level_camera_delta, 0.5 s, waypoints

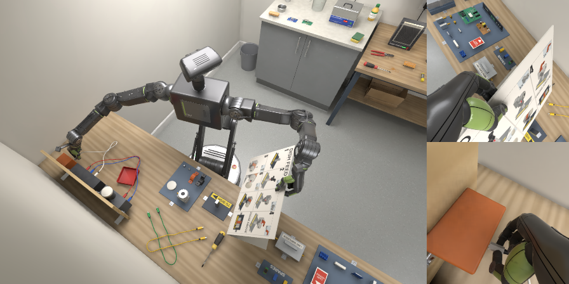R -941 1304 711, 6 92 -38, -83 26 50, 0, tips 18 36 106, 19 56 107, 7 45 62, -10 44 56, -22 42 51. L 221 960 357, -70 72 1, -51 -50 70, 0, tips 22 -46 121, 23 -59 124, 6 -52 122, -10 -43 56, -22 -42 51. Base. Camera 1364, -5 85 53, 100 5 0

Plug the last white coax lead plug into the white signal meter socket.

R497498494500500500500t506529478i508472475m500500500r500500500l500500500 L500499500500500501500t497460467i496526486m498518488r500499500l501501501 B500500500
